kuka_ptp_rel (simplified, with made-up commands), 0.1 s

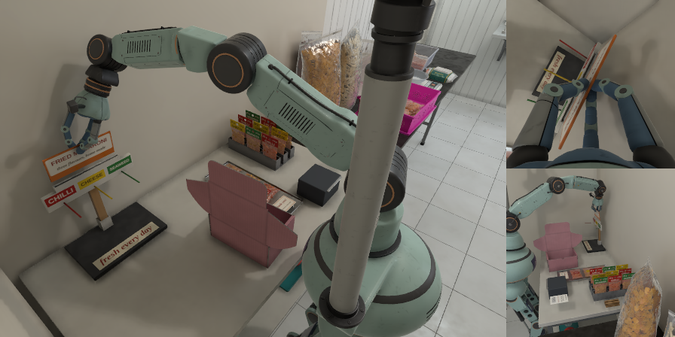R joints -17 49 48 33 68 4, 645 331 341, 4 56 -82, 100 3 7, 1, tips 0 -11 146, 6 4 145, -6 4 146. Torso joints 319. Base. Camera -147 589 837, 49 -61 -62, -77 -64 1

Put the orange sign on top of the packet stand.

PTP_REL {A1 0.05, A2 0.26, A3 0.32, A4 0.19, A5 -0.28, A6 -0.49}
GRIP(0.0)
